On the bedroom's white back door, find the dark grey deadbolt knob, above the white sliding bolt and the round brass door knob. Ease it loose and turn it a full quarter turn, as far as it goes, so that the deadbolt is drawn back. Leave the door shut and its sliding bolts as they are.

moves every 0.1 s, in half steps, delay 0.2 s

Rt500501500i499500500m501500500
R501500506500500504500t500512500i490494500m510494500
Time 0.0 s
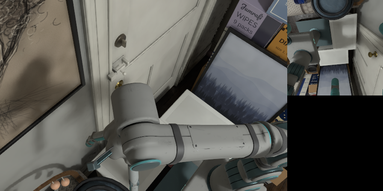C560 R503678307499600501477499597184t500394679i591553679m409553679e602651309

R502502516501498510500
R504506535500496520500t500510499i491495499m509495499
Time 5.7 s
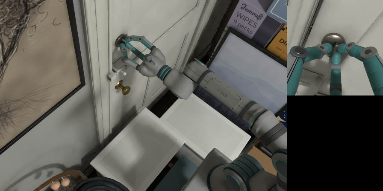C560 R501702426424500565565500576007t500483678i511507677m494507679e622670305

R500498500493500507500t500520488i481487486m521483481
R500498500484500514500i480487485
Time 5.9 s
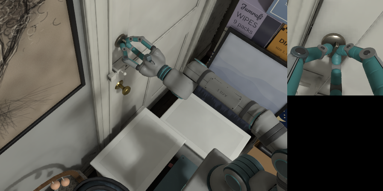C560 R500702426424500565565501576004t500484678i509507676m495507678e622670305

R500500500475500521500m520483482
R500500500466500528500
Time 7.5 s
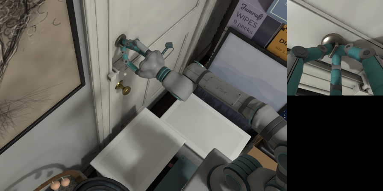C560 R500703425424500565495600495004t500484678i509506676m495507678e621663307

R502500502498500502500t500521488m517481484
hold
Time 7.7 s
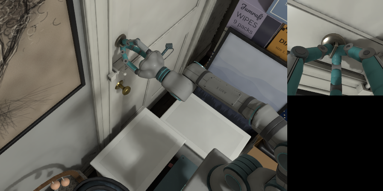C560 R499703425424500565492599491004t500484678i509506676m495507678e621663307

hold
Rt500516491i484490489m514487488
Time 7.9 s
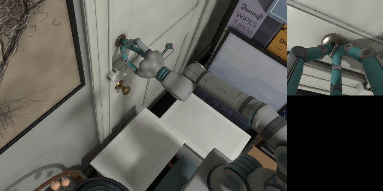C560 R499703425424500565491599491004t500484678i509506676m495507678e621663307

Rt500505498i494497497m505495497
Rt500499500i501500500m499500500
Rt500497500i503501500m497501500
Rt500495499i504502499m496502499
Rt500490500i508504501m485505500
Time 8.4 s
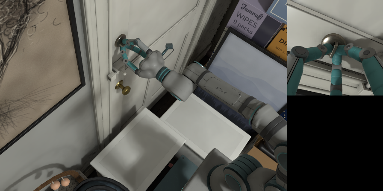C560 R500703425424500565491599490007t500483679i510507677m494508679e621663307

Rt500493501i509504502m482505500
Rt500498501m483504500
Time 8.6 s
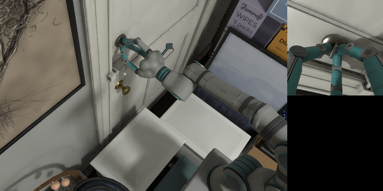C560 R500703425424500565491599490011t500481678i512508676m493510678e621663307

R500500498t500496500i508504501m490503500
R507500493t500494500i508505501m495503501
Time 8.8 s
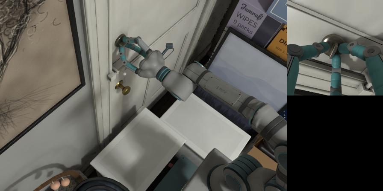C560 R500703425424500565492599491029t500474679i519511678m479513678e621663307

R516500486t500494500i507504501m497502501
R531500474t500489500i511506501m492505501
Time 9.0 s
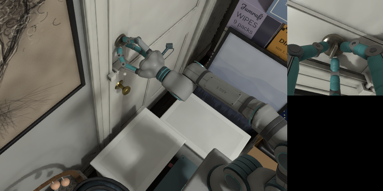C560 R500703425424500565492599491034t500474679i521512678m474514678e621663307

R547498461t500494500i506503500m495503500
R558498451t500485500i514508500m487508500
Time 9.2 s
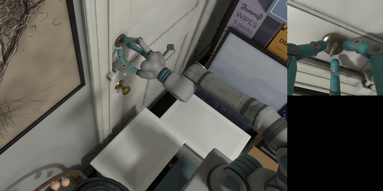C560 R501703423424500565492599491043t500469679i526515679m472516678e622663305

R563500445t500495500i505503500m496503500
R561500449t500487500i512507500m488507500
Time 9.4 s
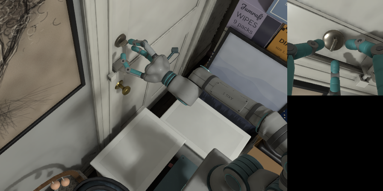C560 R506703419424500565492599491055t500463679i532518679m468519679e626663299

R552500456
R536500468
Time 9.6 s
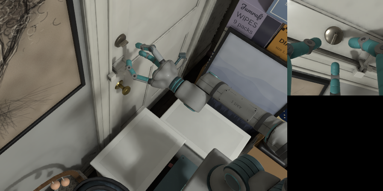C560 R515703411424499565491599491069t500456679i538522679m462522679e633666287

R522500483500500498500
R511500493
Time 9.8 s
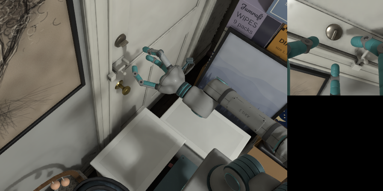C560 R519703408424499565491599491081t500449679i543525679m457525679e634667283

hold
hold
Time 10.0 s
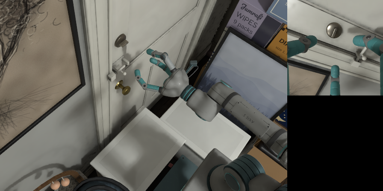C560 R522703405424500565492599491086t500447679i546526679m454527679e636668280

hold
hold
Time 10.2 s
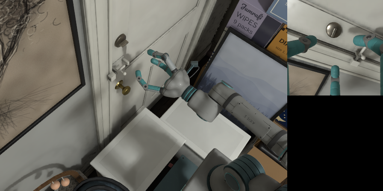C560 R523703405424500565492599491087t500447679i546526679m454527679e636668280

hold
hold
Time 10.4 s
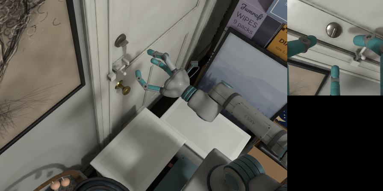C560 R522703405424500565492599491087t500447679i546526679m454527679e636668280

hold
hold
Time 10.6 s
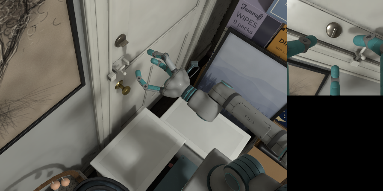C560 R522703405424500565492599491087t500447679i546526679m454527679e636668280

hold
hold
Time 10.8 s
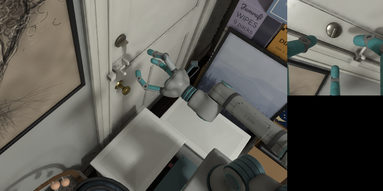C560 R522703405424500565492599491087t500447679i546526679m454527679e636668280

hold
hold
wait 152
done
